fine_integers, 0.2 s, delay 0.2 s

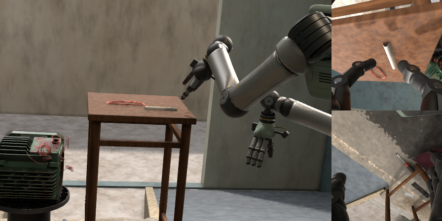R 362 -200 473, 0 0 -100, 0 100 0, 126, tips 0 -75 145, 23 74 147, 0 74 147, -23 74 147. L 639 -34 697, 48 21 -85, -48 88 -5, 33, tips 0 26 145, 23 -103 129, 0 -24 146, -23 -103 129. Camera -406 1581 1064, 56 -80 -22, -81 -59 8
36182,-20007,47280,11,-31404,14,12610,0,-7532,14508,2303,7364,14673,0,7364,14674,-2303,7364,14674,63887,-3378,69712,-6553,25073,1205,3262,0,2615,14501,2303,-10263,12906,0,-2417,14631,-2303,-10265,12905

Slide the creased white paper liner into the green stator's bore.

36204,-20003,47241,10,-31411,30,12610,0,-7528,14510,2303,7361,14675,0,7361,14675,-2303,7361,14675,66129,-2606,65761,-6553,25074,1187,3278,0,2574,14538,2303,-10307,12896,0,-2464,14615,-2303,-10309,12894
